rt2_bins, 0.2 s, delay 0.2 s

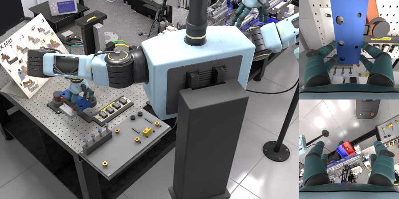R 290 -347 496, 0 0 -100, 0 100 0, 112, tips 19 -66 131, 19 66 131, -19 66 131, -19 -66 131. L 445 354 127, -1 1 -100, 50 -87 -1, 51, tips 19 33 130, 19 -34 131, -19 -34 131, -19 33 131. Base. Camera -758 396 1180, 71 -22 -67, -30 -95 0

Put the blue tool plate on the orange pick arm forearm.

0 128 128 128 128 128 128 0 128 128 128 128 128 128 128 128 128 128 128 128 116 149 127 128 125 128 173 128 128 128 128 128 128 128 128 128 128 128 128 128 128 128
